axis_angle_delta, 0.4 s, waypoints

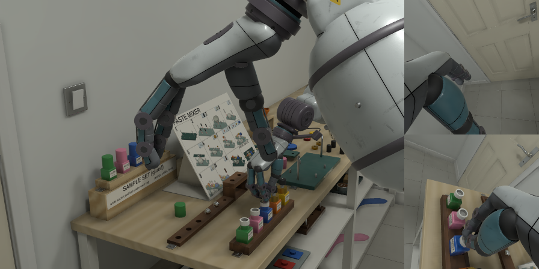R 558 -348 106, 2 0 -100, 86 51 1, 0, tips 21 51 152, 33 63 155, 9 63 152. L 695 399 518, 0 0 -100, -100 0 0, 119, tips 21 14 152, 30 -130 154, 6 -130 154. Base. Camera 681 991 733, 4 -95 -31, -100 -3 -3

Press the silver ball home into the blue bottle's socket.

right position: 0.0 0.1 -0.5; rotation: 0.15 0.99 0.05 0.7; thumb: 0.1 0.5 -0.2; index: -0.1 -0.3 -0.1; middle: 0.0 0.0 0.0
left position: 0.3 -0.1 -0.1; rotation: 0.85 0.53 -0.03 0.1
base: -0.1 0.0 0.0
